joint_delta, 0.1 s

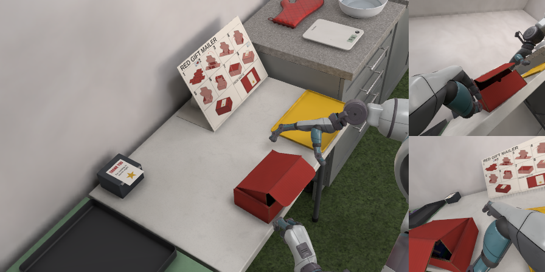R joints 1 32 -8 112 59 -40 27, 535 -163 70, 7 77 -64, 100 -9 0, 119, tips 22 -45 130, 30 160 130, 5 160 132. L joints 14 60 -67 116 -103 -46 136, 415 141 65, 71 -41 -57, -50 29 -82, 6, tips 21 -45 153, 30 -71 154, 6 -71 155. Torso joints 540. Base. Camera 22 942 1338, 46 -55 -69, -81 -58 -8

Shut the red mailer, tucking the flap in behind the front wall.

R504489491493487503500500t499500500i500500500m500500500 L500500500500500500501500t500500500i500500500m500501499 B500500500
